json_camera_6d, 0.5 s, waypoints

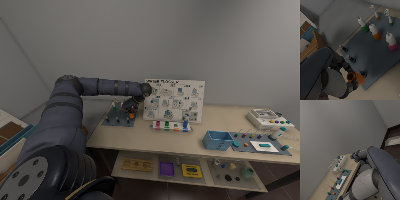R 550 298 59, -14 -40 91, 99 -11 10, 96, tips 15 -12 123, 21 106 124, 4 106 125, -13 107 122, -28 104 102. L -122 81 658, 0 80 60, 96 16 -21, 8, tips 15 -30 124, 15 -62 125, 7 -44 63, -10 -42 57, -21 -41 52. Base. Head 36 36. Camera 566, 0 -81 -59
{"right": {"position": [0.550, 0.298, 0.059], "rotation": [-0.062, -0.911, -0.407, 0.989, -0.111, 0.100], "gripper": 0.096, "thumb": [0.015, -0.012, 0.123], "index": [0.021, 0.106, 0.124], "middle": [0.004, 0.106, 0.125], "ring": [-0.013, 0.107, 0.122], "little": [-0.028, 0.104, 0.102]}, "left": {"position": [-0.122, 0.081, 0.658], "rotation": [0.267, -0.573, 0.775, 0.964, 0.161, -0.213], "gripper": 0.008, "thumb": [0.015, -0.030, 0.124], "index": [0.015, -0.062, 0.125], "middle": [0.007, -0.044, 0.063], "ring": [-0.010, -0.042, 0.057], "little": [-0.021, -0.041, 0.052]}, "base": [0.000, 0.000, 0.000], "head": [0.621, 0.627]}

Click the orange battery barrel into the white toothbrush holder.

{"right": {"position": [0.550, 0.298, 0.060], "rotation": [-0.062, -0.912, -0.406, 0.989, -0.111, 0.099], "gripper": 0.096, "thumb": [0.015, -0.012, 0.123], "index": [0.021, 0.106, 0.124], "middle": [0.004, 0.106, 0.125], "ring": [-0.013, 0.107, 0.122], "little": [-0.028, 0.104, 0.102]}, "left": {"position": [-0.051, 0.117, 0.585], "rotation": [0.919, -0.231, 0.319, 0.393, 0.538, -0.746], "gripper": 0.000, "thumb": [0.021, -0.071, 0.104], "index": [0.024, -0.023, 0.104], "middle": [0.007, -0.044, 0.063], "ring": [-0.010, -0.042, 0.057], "little": [-0.021, -0.041, 0.052]}, "base": [0.000, 0.000, 0.000], "head": [0.606, 0.627]}
